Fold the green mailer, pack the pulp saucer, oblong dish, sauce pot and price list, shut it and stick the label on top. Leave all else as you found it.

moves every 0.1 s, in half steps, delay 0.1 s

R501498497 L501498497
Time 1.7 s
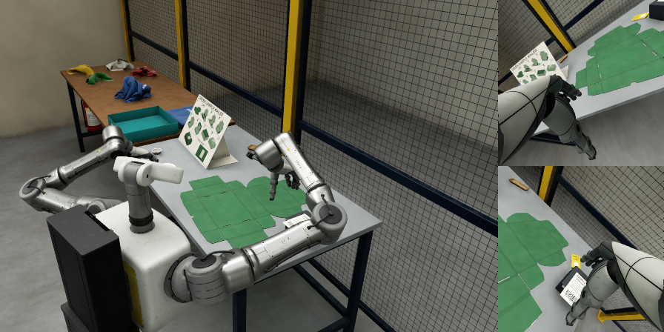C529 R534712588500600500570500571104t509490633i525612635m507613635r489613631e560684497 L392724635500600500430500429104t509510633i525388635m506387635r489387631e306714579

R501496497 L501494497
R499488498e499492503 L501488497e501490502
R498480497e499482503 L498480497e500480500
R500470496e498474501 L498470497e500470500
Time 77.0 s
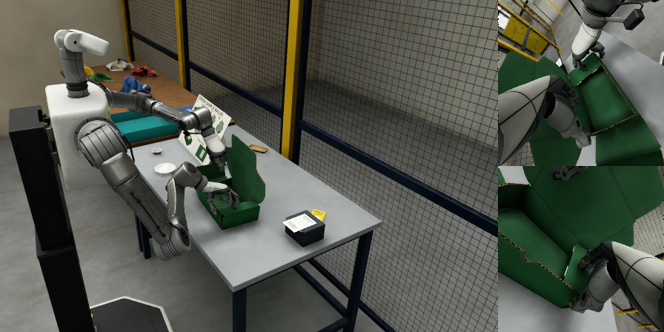C529 R478747608527595483590482540063t512511634i525591635m507589634r489543571e439721519 L468724659508597524441486579055t512492634i519400636m505441617r489457571e375669711

Li506488499m502453519
Rm501505503 Lt499507499i504496499m502474502
Lt499504499m501486500
Rm501506503 Lm500492500
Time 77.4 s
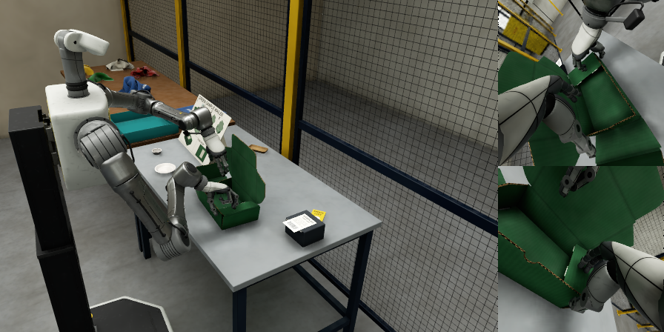C529 R478747608527595483590482540063t512511634i525591635m507589635r489543571e439721520 L468724659508597524441486579104t509509633i525388635m507391635r489457571e375669711

L496498505497500499500t500498500i500501500m500504500
Rm501507503 L473494538488496500500t501494501i500505501m500511500
L460494556483494498500t501492500i500508500m500512500
R502514495m501508503 L475496537488496500500t502491500i500510500m500510500
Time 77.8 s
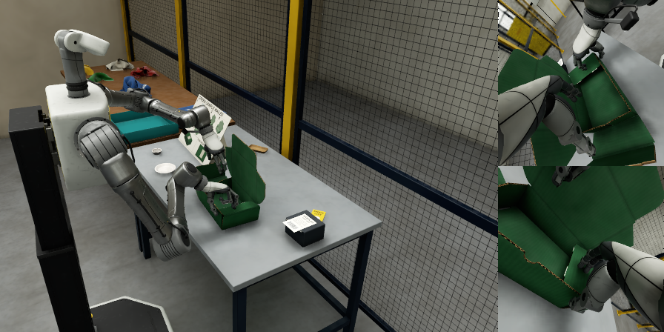C529 R478747608527595483590482540063t512511634i525591635m507589635r489543571e439721520 L463724665509598517439492579092t510504634i525393636m507398635r489457571e366667714

L494498510t502490500i500510500m500510500
Rm501508502 Lt502490500i500510500m500510500
Lt502489500i500510500m500505500
L501500497500500500500t501495500i500509500m500505500
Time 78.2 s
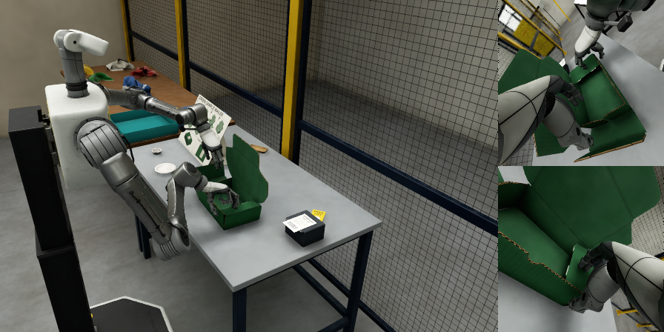C529 R479747608527595483590482540066t512511634i525591635m507595636r489543571e439721519 L463724667508598515438493579067t512491634i525407636m507410635r489457571e365666715

Rm501503501 Lt501496500i500504500
R499498498500500500500m501502501 Lt500499500i501500500m500501500
Rm501501501 L501498497t500495500i500501500m500502500r500499498
Rm501499500 Lt500495500i500502500r500500497
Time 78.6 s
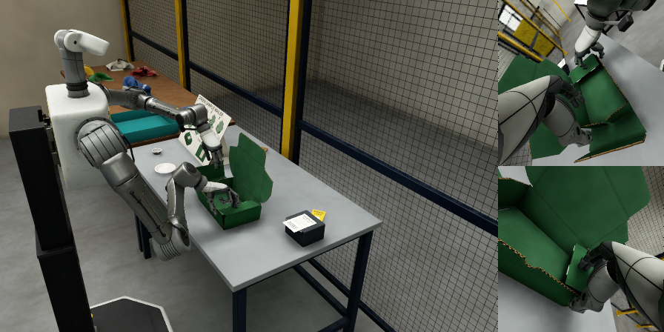C529 R479747608528594483589480540067t512511634i525591635m507596637r489543571e440721520 L463724667508599515438493579060t512487634i526411636m507412635r489457571e365666715

Rm500498500 Lt500496500m500503500r500500497
Rm500497500 Lt500496500i500503500r500500497
Lt500502500i500501500m500499500r500500503
R501510493500502504500m500495499 L493498504498500501500
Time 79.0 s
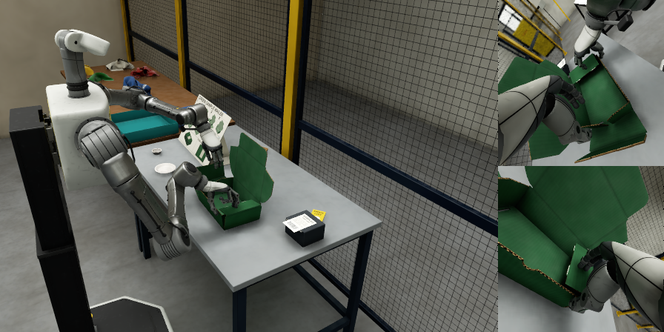C529 R479747608528595483589481540067t512510634i525591635m507596636r489543571e440721520 L463724667508599515438493579052t513483634i525414636m507415635r489456568e365666715

R502518487499502507500 L486496512496498500500i500499500
R501520486m499494500 L468494538487496498500
R501518486497504506500m499493500 L450492571478492498500
Ri500499501m499491500 L438492591471490498500
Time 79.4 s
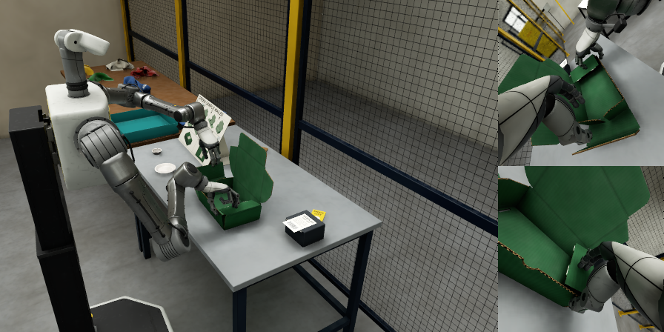C529 R479747607526595484590482540068t512510634i525592635m507596635r489543571e439721519 L456723675509599507436501577056t513486634i525413636m507413635r489457571e355661718

Rm499490500 L438498594470490499500
Rm499489500 L449522581477492499500
Ri500499500m499489500 L462554564487494501500
R501518490i500498500m499488500 L477584538
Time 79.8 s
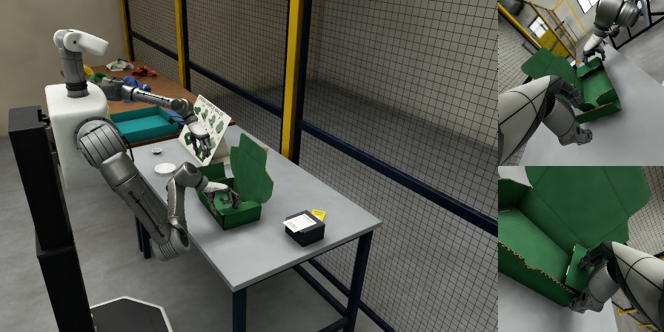C529 R479747607526595484590482540066t512510634i525592636m507595635r489543571e439721519 L445728692510599490432514572057t513486634i525413636m507413635r489457571e341658719

L492598514
Rm499488500 L507570484499502498500
R499518489497502506500i501499500 L521520459493504492500
Rm500488500 L529490445489504488500
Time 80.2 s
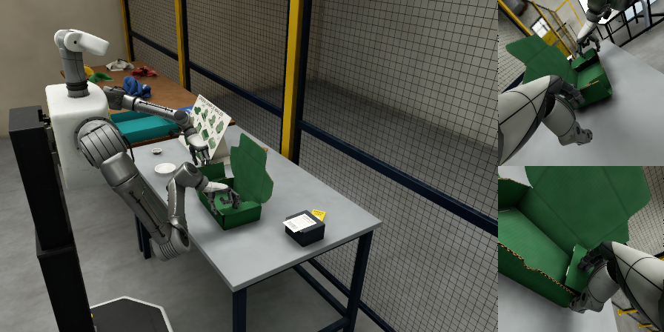C529 R479747607527595484590481540065t512510634i525590635m507593635r489543571e439721519 L446742691512598486433518572056t513486634i525413636m507413635r489457571e343668716

Rm500487500 L529482441489504488500
L531488437484506484500e518532488
Rm499486500 L537496434478508480500
L538510433474510478500
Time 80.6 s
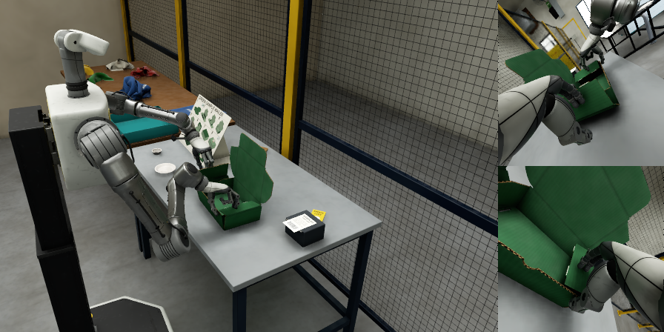C529 R479747607527595484590481540066t512510634i526591635m507594635r489543571e439721519 L453739677522594474439534572056t513486634i525413636m507413635r489457571e346675713

Rm499485499 L538524433471510477500
L538540440471508477500
Rm500485499 L535552451472508479500
Ri499501500 L524542469480506484500
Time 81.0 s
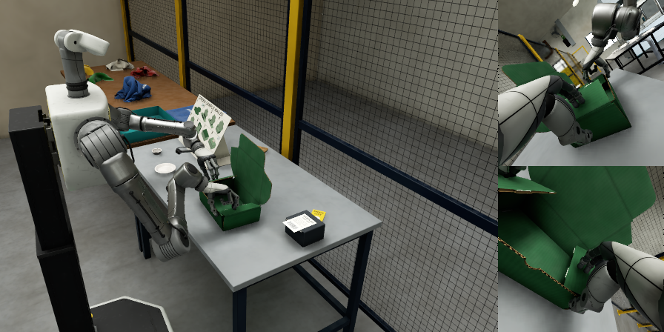C529 R479748607526595483590482540064t512509634i526590635m506589634r489543571e439721519 L462746664534581453452558566057t513486634i526412636m507412635r489457571e353694701

Rt500502500m500490500 L510520485
Rm500491501
hold
Rt500503500m501492501 Lt500499500
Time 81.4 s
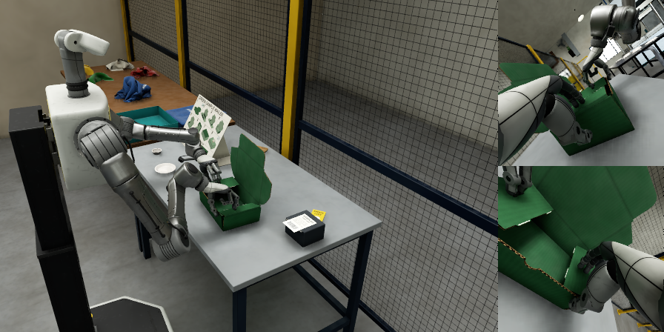C529 R479748607526595483590482540064t512509634i525591635m506588635r489543571e439721519 L463748663537578450455562564057t513486634i525413636m507412635r489457571e354698698

R501514493 L505504493505502504500t501495500
Rt501503500m501493501 L509508488511506508500
Rm500494501 L511510487518506513500t501495500e530472518
Rm500495501 L507510492522506515500t501496500
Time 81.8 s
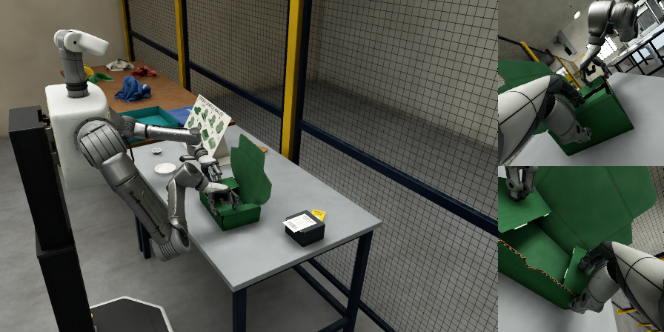C529 R479747607526595483590482540063t512510634i525591635m507588635r489543571e439721519 L464750661531583454454556569052t513481634i525413636m507412635r489457571e358695700

Rt501504500 L505506493523506517500t500501500
Rm500496501 L502506492522506515500t500495499i500504499m500504499r500500499
Rm500497501 L503506496524508514500t500495499r500500498
L500506500523508512500t500495500i500504500m500504500r500500497
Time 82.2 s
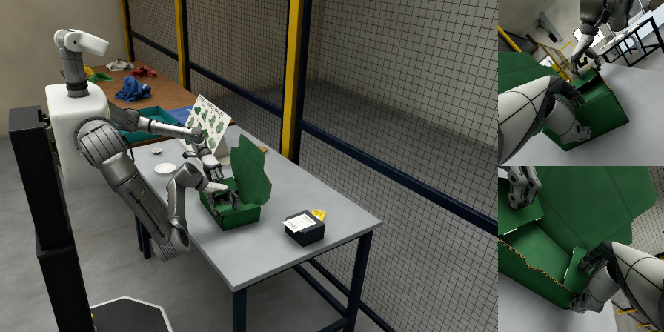C529 R479748607526595483590482540063t512510634i525591635m507588635r489543571e439721519 L465752661520592467452539579046t514476633i525415635m507414634r489457570e363688704

Rm501498501 L498506505523508512500t500497500i500503500m500503500
Rt501504500m501499501 L497506506523508512500t500497500i500504500m500503500
L496510505516506509500t500497500m500504500
Rm500499501 L497518502t500497500i500504500r500499499
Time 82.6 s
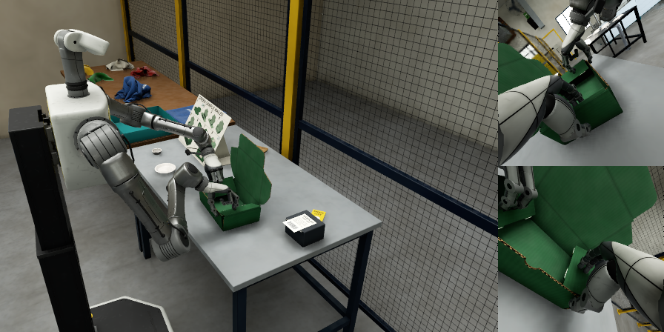C529 R479748607526595483590482540063t512510634i525591635m507589635r489543571e439721519 L464754663511597480454523586040t515473633i525417635m507417635r489457568e368683706

Rt501504500m500500501 L497524502t500498500m500504500
L495530503501500502500t500497500i500504500m500504500
Rm500500502 L497534499t499506501i500502501m500503501r500500503
L501538493t499507501i500502501r500501504e513512491
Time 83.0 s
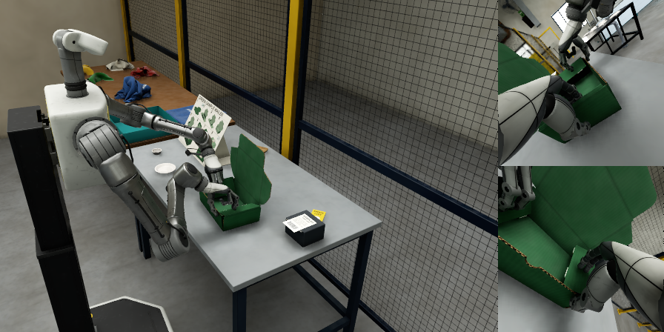C529 R479748607526595483590483540062t512512634i525591635m507591635r489543571e439721519 L464754663513597482455522587035t515471634i526420635m507420635r489454565e368684705

L501540490i500502500r500502505
Rt500501500 L500540491r500502506
L500540491r500501508
Rm500499501 L499540489t500499500m500502500r500502511
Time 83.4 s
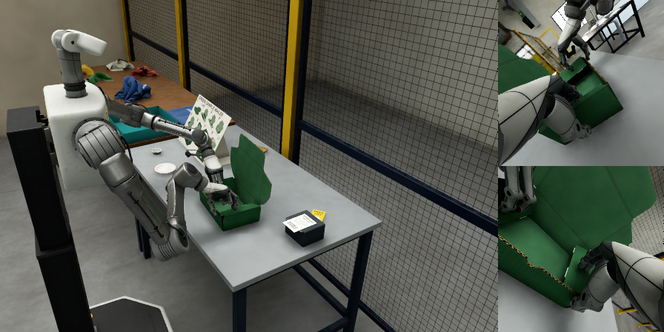C529 R478748607526595483590482540062t512512634i525591635m507591635r489543571e439721519 L465755662515597482455523586040t514477634i526421635m507421636r489456563e368684705

L498538492t501495500m500505500r500501509
Rt500500501 L495534496t501492500m500508500
R504512495m500500502 L495530498t502490500m500510500r500500506
L496522500t502490500m500506500
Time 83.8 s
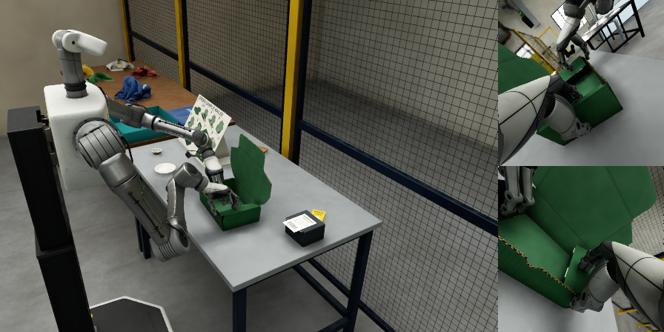C529 R479748607526595483590483540063t512511635i525591635m507590635r489543571e439721519 L465756661514597482455522586028t515470634i526422635m507429636r489456566e368685705

Rt500501499 L496518500t501496500m500506500
Rm500501502 L494516501t501496500m500501499
L494510501t500494498i500504500m500506498
Rm500502502 L495506503t502483494i499510498m500511495r500500501
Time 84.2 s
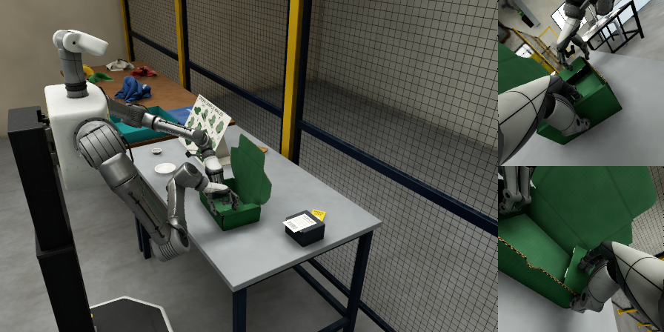C529 R479748607526595483590483540063t512511634i525591635m507589635r489543571e439721519 L465755662513598482455522586021t516463634i526423635m507430636r489456568e368684705

Rt500501500 L495500503t503474488i498515496m499517492r500499497
Rm500503502 L495494503t502476489m499518492
Rm500504502 L496492500t502476490i499509498m499520491
Lt502478491r500499497
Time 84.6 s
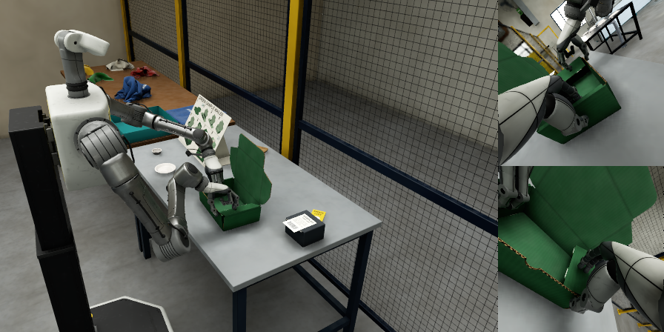C529 R479748607526595483590483540063t512510634i525591635m507589635r489543571e439721519 L464755662511598482455521587009t517458632i524432633m507433636r489454566e368683706

Lt501477490i500507498
Rm500504502 Lt502476490i500507498m498517492r500499497
Lt501476490
Rm501504502 Lt501476489i499507498m499516492r500500498
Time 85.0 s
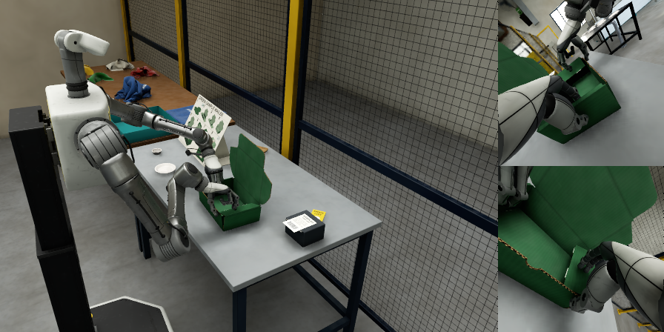C529 R479748607526595483590483540064t512511634i525591635m506591635r489543571e439721519 L464755662511598482455521587004t518456632i525435633m506436635r489452564e368683706

Rm501504502 Lt501476489m500516493
Rt500499500 L500502500t501476489
L500508500t501476489i499507498m498517492r500501498
L500512500t501475489
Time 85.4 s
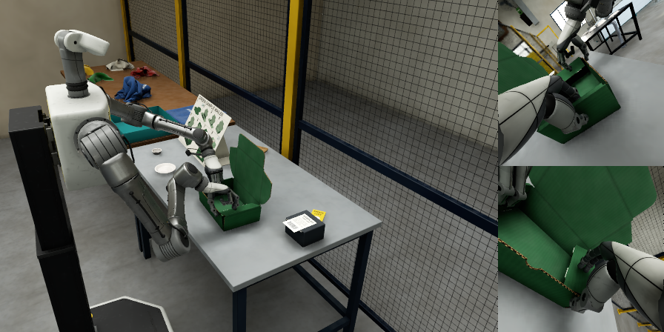C529 R479748607526595483590483540064t512511634i525591635m507591635r489543571e439721519 L464755662511598482455521587004t518456633i525435633m507437635r488452563e368683706

L500518500t501475489
L500524500t501475489
L500530500t502477489m500515493
L500532500t501489496i500503499m500507497r500501500
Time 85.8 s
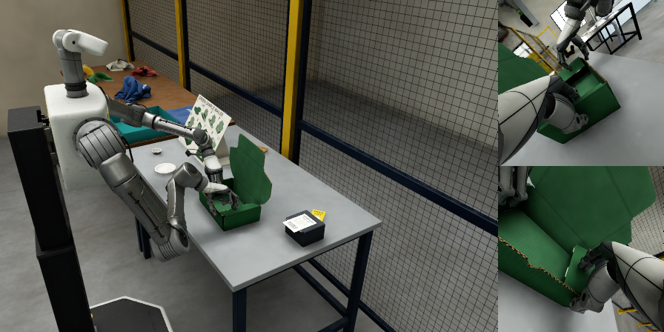C529 R478748607526595483590483540065t512511634i525591635m507593636r489543571e439721519 L464755662511598482455521587004t518456633i525436633m506437635r488452562e369684705

Rm500502501 L500532500t500500501i500501500m500501500r500500501
Lt500499500r500500501
Rm500501501 L500532500t499503501i500495501r501503505
L498526501t501490497i500501500m500507497r501505507
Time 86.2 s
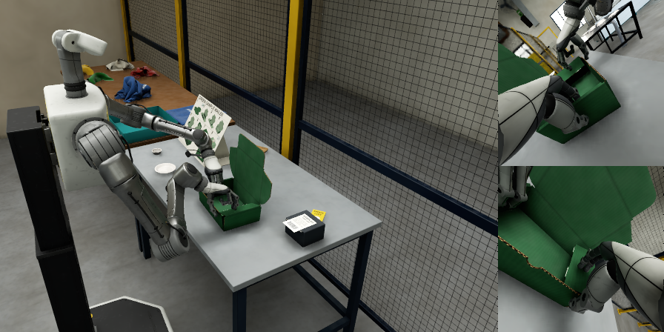C529 R478748607526595483590483540065t512510634i525591635m507593635r489543571e439721519 L464756662513598482455522587008t517459634i525434634m506436636r488452562e368685705

L498520501t502479491i499507498m500512494r501504505
Rm499500501 L497514499t503472487i498512496m499516492r500501500
L499508498t503474488r500499498
Rm500500502 L499502498t503474488r500499497
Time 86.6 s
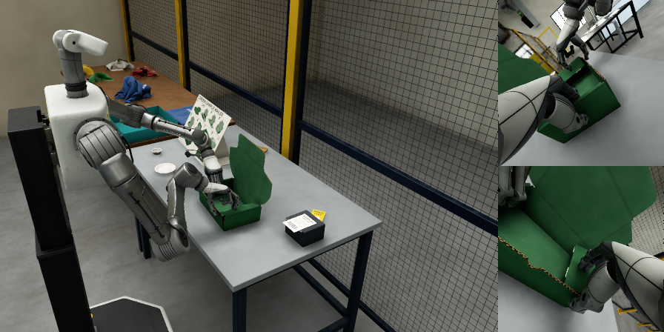C529 R479748607526595483590483540065t512510634i525591635m507592635r489543571e439721519 L464756663513598482455522587004t517456633i524436634m507436636r489454564e368684705

L499496498t503474488m499516492r500499497
L499494498t503473487
Lt503473487
Lt503473487
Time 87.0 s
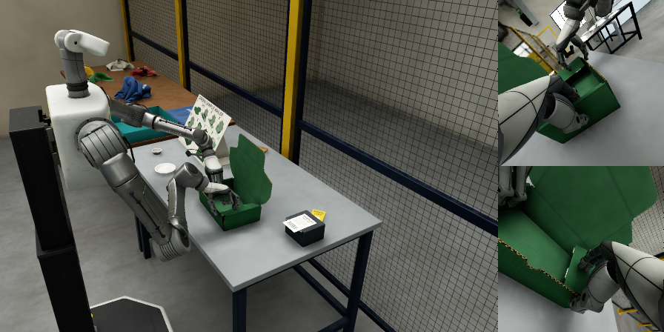C529 R479748607526595483590483540064t512510634i525591635m507591635r489543571e439721519 L464755662511598482455521587004t517457633i524436634m506437636r489453563e368684705

Lt503473487
Rm500502502 Lt503473487
R511502478506494503500t499496500i500504500m500506502 L499502498498496501500t502473487
R524488457515482503500t499495500i500506500m500509502 L496512497498494501500t502473487
R533480443520472503500m499508501e527472387 L495512496t502474487r500501498
